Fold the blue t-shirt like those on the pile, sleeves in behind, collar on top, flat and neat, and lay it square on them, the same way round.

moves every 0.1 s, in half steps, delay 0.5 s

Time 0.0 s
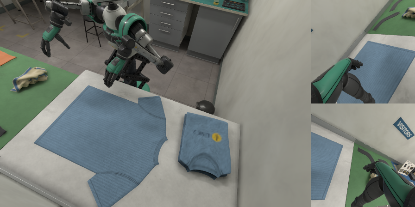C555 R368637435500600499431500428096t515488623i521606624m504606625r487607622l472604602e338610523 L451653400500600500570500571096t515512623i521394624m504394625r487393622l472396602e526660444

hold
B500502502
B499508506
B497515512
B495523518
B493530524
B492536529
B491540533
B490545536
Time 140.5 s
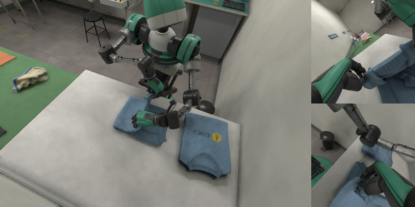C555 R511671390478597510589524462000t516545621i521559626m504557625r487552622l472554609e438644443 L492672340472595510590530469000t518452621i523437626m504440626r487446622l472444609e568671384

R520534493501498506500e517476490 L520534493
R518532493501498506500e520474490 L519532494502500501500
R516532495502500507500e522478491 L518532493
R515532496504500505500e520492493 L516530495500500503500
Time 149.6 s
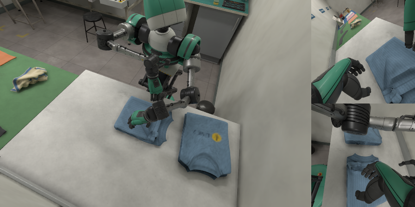C555 R510669391481594529550535421049t515515624i521579625m504579625r487580622l472582609e436621444 L493669336508600497594491467049t515485624i521421625m504421625r487421622l472418610e561659379

R518510493495492496500t500512500i500488500m500488500r500488500l500488500 L517510500t500488500i500512500m500512500r500512500l500510500e527502500
R520512493496490495500t500501500i500498500m500499500r500494500l500495500 L522512501500500503500t500496500i500505500m500501499r500505500e532504501
R522514494496488495500t501508498i500496499m500498499r500495500l500496500 L522516501t501492498i500503499m500503499r500505500l500506500e530510503
R523516492495488494500t500499500i500497500m500497500 L523518500t500501500i500502500m500503500l500502500e526512505
R523520492495488494500t500502500 L524524501502500501500t500498500i500504500l500504500e525516506
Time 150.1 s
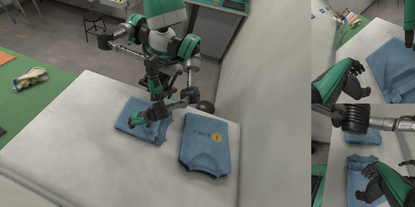C555 R511669391481594529551534421043t515518624i521576625m504576625r487577622l472578609e437621444 L494669336508600497594491467044t515482624i521423625m504424626r487424622l472420610e562659379

R522522491493486492500t499501501i500497500m500496500 L524524501502500504500t500500501m500503500
R520526493493486492500t500505499i500497499m500499499e506514495 L524528501t501491498i500503499m500502499
R522530494493486492500t501518495i500491497m500495498 L522530501t502479493i499510497m500506498
R519530494493484492500t500501500i500501500m501500500 L519532502502500501500t499500500i500499500m499500500
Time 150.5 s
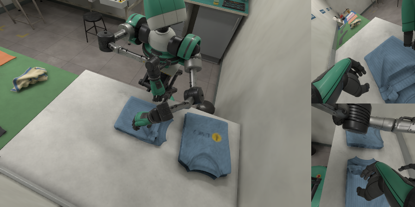C555 R515672389483595524558530424026t515527623i521568625m504569625r487567622l472569609e438624442 L498673336507600497594492467025t515472623i521432625m504431625r487433622l472431610e568660379

R516534495493484492500t501507499i500497500m500498500 L519536502500500503500t500496499i500503500m500502500
R514536495493484492500t499491503i500504502m500502501 L517536500500500503500t499512504i500495502m500498501
R512538497493484492500i500502501 L516538499
R511536498493484492500 L513538500502500501500i500497501
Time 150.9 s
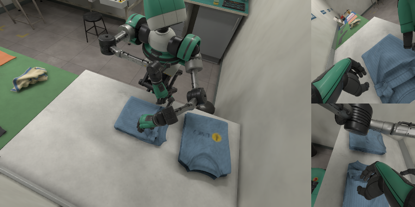C555 R520677387485597519567524429019t515530623i521563625m504565625r487565622l472567609e440627442 L503678336505600498594494467016t516468623i521437624m504436625r487435622l472433610e573664381

R508536499493484492500 L512538501500500503500
R506538499493486492500 L509536502500500503500
R506536499493486492500 L507536500
R503534500493486492500 L506534499502500501500
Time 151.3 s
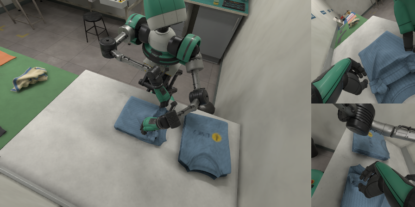C555 R524686385489599512577516438016t515532624i521563625m504564625r487565622l472567609e439634441 L507687336504600498594496467016t515468624i521437625m504437625r487435622l472433610e578668384

R500534500495486494500 L504532501500500503500
R502532501495488494500 L502530501500500503500
R502528501495490494500e496518505 L502528501
R500524500496490495500 L502526501502500501500
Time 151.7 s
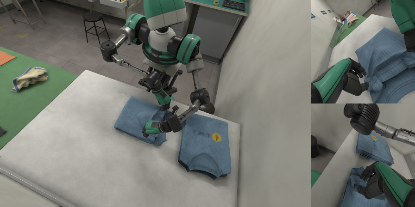C555 R526694385493600506584509447020t515529624i521564625m504564625r487565622l472567609e438641442 L509695337502600499594498467019t515471624i521436625m504436625r487435622l472433610e580671386

R500522500496490495500 L502522501
R500516503 L500514500
R499506502498498499500 L500506500
L500502500
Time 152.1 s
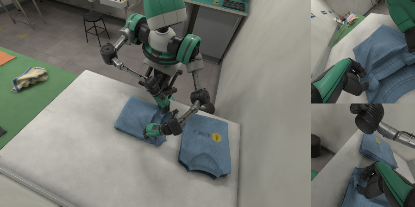C555 R526700384497600502588504453020t515529624i521564625m504564625r487565622l472567609e437646443 L509701337501600499594499467019t515471624i521436625m504436625r487435622l472433610e581673388

hold
hold
hold
R502502501 L500502500
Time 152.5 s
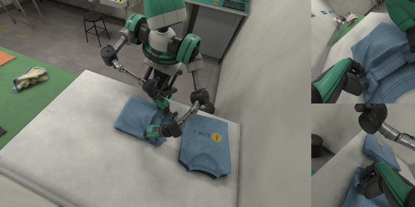C555 R526704384500600500591500458020t515529624i521564625m504564625r487565622l472567609e437649444 L510705337500600500594500467019t515471624i521436625m504436625r487435622l472433610e581674388

R502506501501498498500 L500504500
R500510500 L499508502
R500510500 L499510502
R500508500 L500510500
R500508500 L500508500
R500510500 L500508500
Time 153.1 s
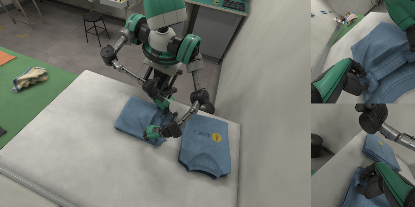C555 R526704384500600500591500459020t515529624i521564625m504564625r487565622l472567609e437649444 L510706336500600500594500467019t515471624i521436625m504436625r487435622l472433610e581674388

R500510500t501500500 L500508500t499500500
R498510499 Lm500499501
Rm500500501 L500506500
R499506502 Li500499500
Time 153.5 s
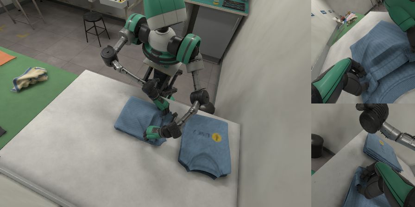C555 R526706384501600500591500459020t515529624i521564625m504565625r487565622l472567609e437650444 L510707337500600500594500467020t515471624i521436625m504436625r487435622l472433610e581675389

R499508502 L500506500
L500508500
hold
R500510500 L501508498t499499500m500498500
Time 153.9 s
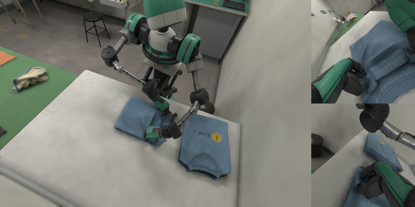C555 R526707384501600500591499459020t515529624i521564625m504564625r487565622l472567609e438651445 L510708337500600500594500467020t515471624i521436625m504436625r487435622l472433610e581675389

R500510500502500501500i501501500
hold
R497510500t500501500 L498508499
L498510499500500500500
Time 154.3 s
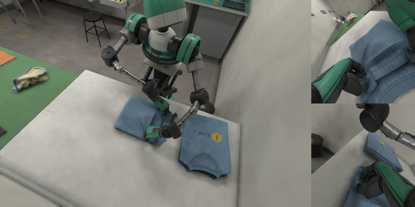C555 R526707384501600500591499459020t515529624i521564625m504564625r487565622l472567609e437651445 L510708337500600500594500467020t515471624i521436625m504436625r487435622l472433610e581675389

Lm500498501
Ri500501501 L501508498t498500501
Ri499501501
Rm500501501 Lt498501501i500498501m499497502r500499500l500499500
R500502500503504502500t500495500i499506500m500506501r500505500l500505500 L500502500t499506500i501494501m499493502r500495500l500495500
R498492499505510504500t500494500i500507500m500507501 L500492500t499508499i501493500m500492501
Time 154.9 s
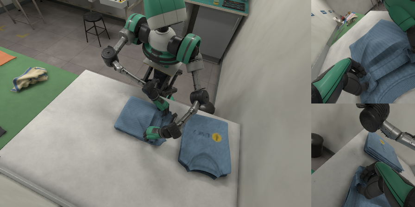C555 R526707384500600500591499459020t515529624i522564625m504564625r487565622l472567609e438651445 L510709337500600500594500467019t515470624i521436625m504436625r487435622l472433610e581675389

R498482499505514506500t500494500i500507500m500507500 L498482499500500497500t499508499i501493500m500492501
R498470499505516506500t500495500m500505500 L496472499498500496500t499506500i500495500m500494500
R499462502507518508500t500499500i500500499 L494464501498500496500t500503500i499499500m500498500
R496458502508520509500t500501500i500498500m500498500 L496460502499500494500t501499500i499502500m500503499
R494454501508522509500 L492456501499500494500t502493499i499503499r500504500l500504500
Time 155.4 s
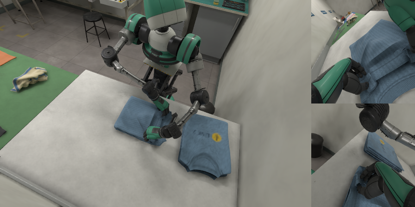C555 R526707384499600501590501456027t515526624i521568626m504568626r487569622l472571609e438650444 L510708337500600500594500467026t514473625i521432626m503432626r487431622l472429610e582675389

R492452501508522509500 L489456502499502494500t502485498i500506499m500505499
R488452503508524509500i500499500e501458496 L485456504499502494500t501497500i500502500m500501500r500502500l500502500
R484454505510524510500e504456495 L482456504499500494500t501494498i500505499m500503499r500497500l500497500
R481454506510524510500 L478456503496500495500t499507501i500498500m500499500
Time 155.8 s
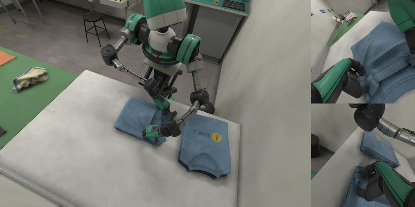C555 R525701385495600506584507447034t515523624i521571625m504573626r487570622l472572609e438644443 L509702337503600499594497467036t514479624i521428626m504427626r487430622l472428610e580673387

R478456506510524510500 L476458502496500495500
R476458509508526509500 L474460505499500494500i500497501
R473462510508524509500 L472464504499500494500
R470466510510524510500 L472466504499500494500
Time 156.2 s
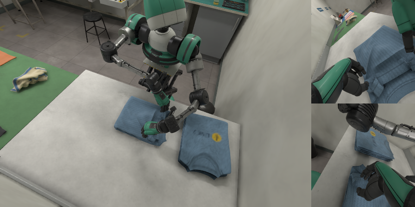C555 R523691385490599513573516434031t515524624i521570626m504570626r487570622l472572609e439636441 L507693337507600498594493467023t515470623i521433625m504431625r487433622l472432610e577669384

R472468511510522510500 L471468506498500496500
R473472510508520509500 L471472506498500496500
R473476510508518506500 L472476504498500496500
R473482510508516506500 L475480504498500496500
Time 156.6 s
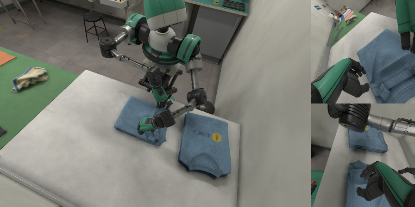C555 R517681388487596523557526422031t515524624i521570626m504570626r487570622l472572609e438629442 L501683338511599496594488467029t515475624i521431625m504430625r487430622l472429610e571665381

R476484509505514506500 L476484505498500496500
R485488506504510505500e495482506 L485488504
hold
L500498500
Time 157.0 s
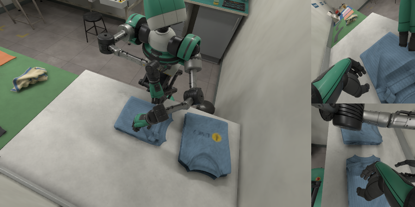C555 R512675390486594531544534417031t515524624i521569626m504570626r487570622l472572609e437624443 L496678338514599495593485467030t515475624i521431625m504430625r487430622l472429610e564661379

hold
hold
B500501496
B499502484
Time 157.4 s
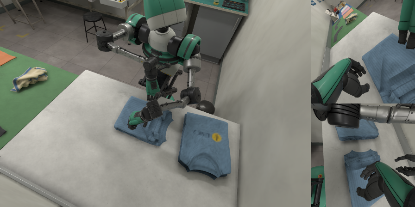C555 R508672392485593535535538414031t515524624i521569626m504570626r487570622l472572609e436621445 L491675339516598494593483467030t515475624i521431625m504430625r487430622l472429610e561659379

B499503468
B498505453
B498506442
B497507434
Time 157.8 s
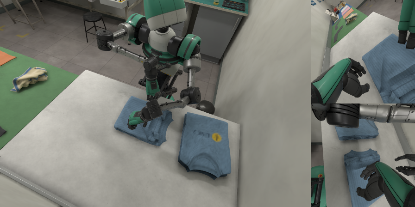C555 R508673392485592535535538415031t515524624i521569626m504570626r487570622l472572609e436621445 L491675339516599494593483467030t515475624i521431625m504430625r487430622l472429610e561659379

B498508429
B497508428
B498507433
B498506441
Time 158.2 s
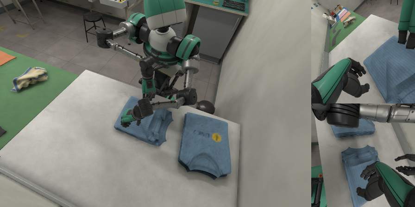C555 R499673394489592537526538411031t515524624i521569626m504570626r487570622l472572609e433621456 L477675343515599493589483457030t515475624i521431625m504430625r487430622l472429610e549659375

B498505452
B498503466
B499502483
hold
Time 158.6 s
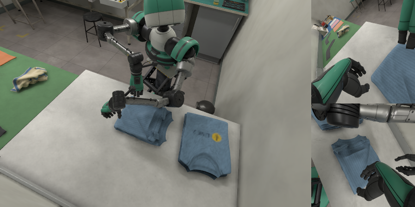C555 R483673401497592538507538408031t515524624i521569626m504570626r487570622l472572609e431621475 L452675356514599490578483440030t515475624i521431625m504430625r487430622l472429610e528659372

hold
hold
hold
R499502502500506500500t500499500i500501500m500501500r500501500l500501500 L503500500500498500500t500501500i500499500m500499500r500499500l500499500
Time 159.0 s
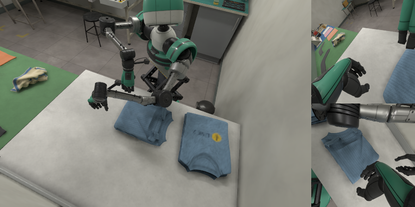C555 R475673406502592538496538408031t515524624i521569626m504570626r487570622l472572609e432621485 L437675366512598488570483431030t515475624i521431625m504430625r487430622l472429610e517659372

R498504503498512499500t500494500i500506500m500506500r500506500l500506500 L505502496498498499500t500507500i500493500m500494500r500493500l500493500
R498506503498516499500 L506504495500496497500
R496508502498518499500 L508506496500496497500
R496508502500520500500 L508506496500494497500
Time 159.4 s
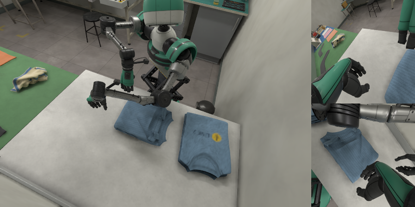C555 R475673406502592538496538408031t515524624i521569626m504570626r487570622l472572609e432621485 L437675366512599488570483431030t515475624i521431625m504430625r487430622l472429610e517659372

R498508503500522500500 L509506494500494497500
R498508503498522499500 L509506494498496496500
R496510502498524499500 L509506494498496496500
R496512502500524497500 L509506494498494496500
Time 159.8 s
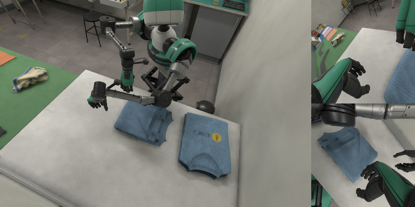C555 R474674407506593537488538408041t515519624i521575626m504575626r487575622l472577609e431622486 L438676365514598488571482432041t514481624i521425625m504425625r487424622l472422610e519660372

R498512503500526497500 L510508493500492497500
R496512502498528499500 L510508493500494497500
R496512502498528499500e498492506 L510508493498494496500
R496512502498528499500e498492506 L512508494498492496500
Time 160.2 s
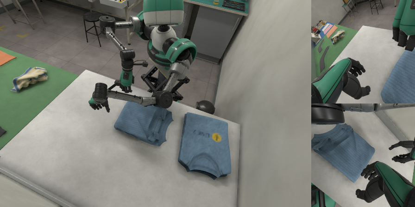C555 R474676407512593535473537411042t515518624i521575626m504576626r487576622l472578609e431622487 L440677364516598487573479435043t514482624i521424625m504424625r487423622l472422610e520660371

R496512502498530499500 L512510494498492496500
R498514503498530499500 L510510493498494496500
R498514503498530499500 L510510493498494496500
R496514502500532497500 L510510493498492496500
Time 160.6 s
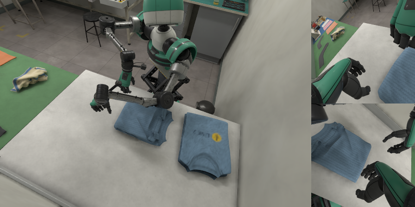C555 R473678407520593531457537418042t515518624i521575626m504576626r487576622l472578609e430622487 L443679362519597488576477439043t514482624i521424625m504424625r487423622l472422610e522661371

R497514500500532497500 L510512493498492496500
R499514502498532499500 L510512493498492496500
R499514502498532499500 L512512491498492496500
R498514503498532499500 L510512493498492496500
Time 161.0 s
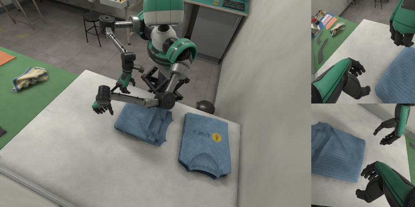C555 R473681407527593525441536428042t515518624i521575626m504576626r487576622l472578609e430622488 L445681361523597487578474443043t514482624i521424625m504424625r487423622l472422610e524662370

R498516503498532499500 L510512493499492494500
R499516502498532499500e501498498 L509514494499494494500
R499514502500530497500 L509514494498492496500
R499512502500530497500 L509514494498492496500
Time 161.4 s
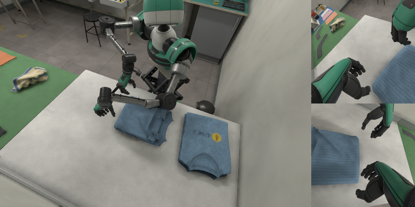C555 R472685407535593515424537446042t515518624i521575626m504576626r487576622l472578609e430624487 L448684359527595487581470449043t514482624i521424625m504424625r487423622l472422610e526663370

R499514502498532499500 L509514494500492497500
R499514502498530499500 L508514496500494497500
R499514502498530499500 L506514495498494496500
R500514500498530499500 L505514496498492496500
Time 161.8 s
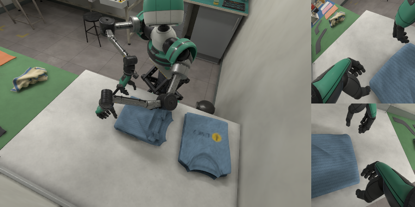C555 R472688407538592506415538462042t515518624i521575626m504576626r487576622l472578609e430624487 L450687357531594488582467453043t514482624i521424625m504424625r487423622l472422610e527664370

R500512500498528499500 L505514496498492496500
R500512500498526499500 L505514496498494496500
R500512503498526499500 L504514498498494496500
R500512503500526497500 L504514498500494497500
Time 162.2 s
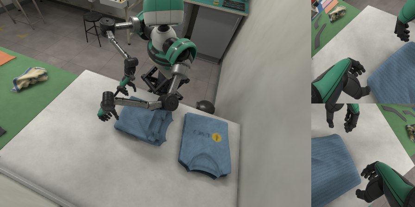C555 R472691407540592497410539482042t515518624i521575626m504576626r487576622l472578609e430626486 L451690356533594489584465458043t514482624i521424625m504424625r487423622l472422610e529665369

R499510502500524497500e504502495 L504512498500494497500
R500510500498522499500 L501512498498494496500
R502510501498522499500 L500512500
R502510501498520499500 L500512500500496497500
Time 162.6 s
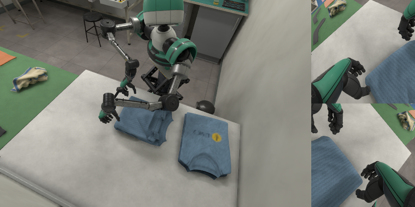C555 R472694407539591487408540500042t515518624i521575626m504576626r487576622l472578609e431628485 L453693355537592489585462463043t514482624i521424625m504424625r487423622l472422610e530665370

R500508500498518499500 L501510498500496497500
R500506500500516500500 L500508500498496499500
R500506500500514500500 L502506501498496499500
R500504500500510500500 L502504501
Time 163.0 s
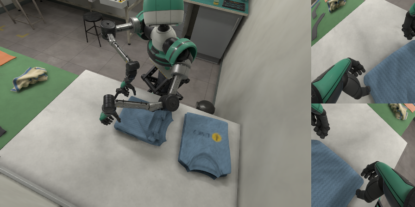C555 R471696407538590480410541516042t515518624i521575626m504576626r487576622l472578609e432629484 L453696355540591490585459467043t514482624i521424625m504424625r487423622l472422610e530666370

hold
hold
hold
hold
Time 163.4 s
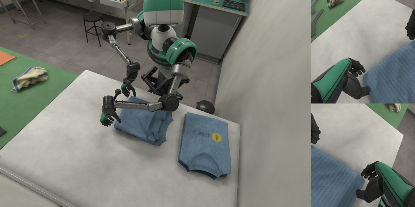C555 R471698407535590474413542527042t515518624i521575626m504576626r487576622l472578609e432630483 L453698355541591491585458469043t514482624i521424625m504424625r487423622l472422610e530667370

hold
L499498502
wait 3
R499502502 L499504502
R496506502 L496508502
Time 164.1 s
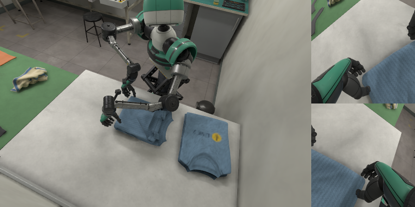C555 R471698406535590473414542530042t515518624i521575626m504576626r487576622l472578609e432631483 L453698355542591491586458470043t514482624i521424625m504424625r487423622l472422610e530667370

R496510502 L495512504
R494510501 L495512506
R493512502 L496516505
R496514502502498501500 L496516505500500503500
R498516503 L498518503
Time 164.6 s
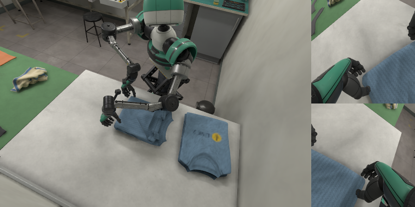C555 R471699407535590473414542530042t515518624i521575626m504576626r487576622l472578609e432631483 L453699355542591491586458470043t514482624i521424625m504424625r487423622l472422610e529667371

R499514502 L499518502
R497514500 L499518502
R498514499503500500500 L499516502
R500512500 L500514500
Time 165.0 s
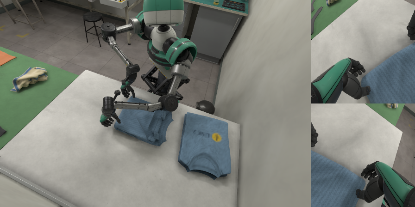C555 R470702407534590474414542530042t515518624i521575626m504576626r487576622l472578609e432632483 L452702356541591491586458470043t514482624i521424625m504424625r487423622l472422610e529668371

R502508501 L500510500
R502504501 L502506501
hold
hold
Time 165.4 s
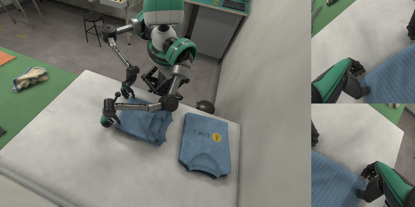C555 R469705407535590475414541530042t515518624i521575626m504576626r487576622l472578609e432634483 L452706357541591491586459470043t514482624i521424625m504424625r487423622l472422610e530670372

hold
R500500500 L500500500502500501500
R501502498499500502500 L501502498
L503502500
